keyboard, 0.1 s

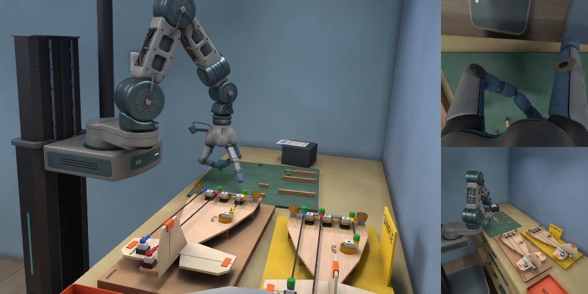R 15 416 1361, 0 100 0, 85 0 53, 4, tips 0 -11 127, 114 0 147, 0 12 127, -116 0 145. Base. Camera 1254, 1 24 97, 100 -4 0

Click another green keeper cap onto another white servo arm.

> a3 r7 s22 x4
